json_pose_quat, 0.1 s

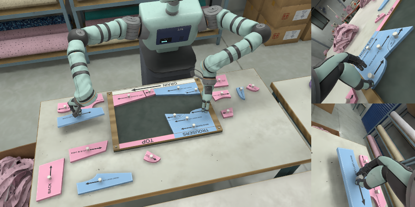R 493 -548 55, 0 0 -100, -74 -68 0, 6, tips 12 27 105, 20 45 106, 6 46 105. L 574 46 47, 0 0 -100, -97 25 0, 38, tips 13 -14 105, 20 -64 106, 6 -65 105. Base. Camera 1296 -328 990, -64 12 -76, 20 98 -1
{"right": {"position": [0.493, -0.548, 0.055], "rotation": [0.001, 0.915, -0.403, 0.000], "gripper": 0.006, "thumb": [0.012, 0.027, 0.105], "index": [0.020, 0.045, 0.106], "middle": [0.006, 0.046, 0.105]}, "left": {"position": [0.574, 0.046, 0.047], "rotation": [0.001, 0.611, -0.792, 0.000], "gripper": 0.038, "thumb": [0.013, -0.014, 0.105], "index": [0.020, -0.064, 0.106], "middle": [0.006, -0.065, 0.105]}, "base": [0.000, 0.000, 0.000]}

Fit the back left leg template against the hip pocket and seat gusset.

{"right": {"position": [0.498, -0.536, 0.064], "rotation": [0.004, 0.930, -0.368, 0.004], "gripper": 0.000, "thumb": [0.013, 0.031, 0.104], "index": [0.020, 0.042, 0.105], "middle": [0.005, 0.044, 0.105]}, "left": {"position": [0.575, 0.058, 0.051], "rotation": [0.002, 0.638, -0.770, -0.001], "gripper": 0.039, "middle": [0.006, -0.065, 0.106]}}
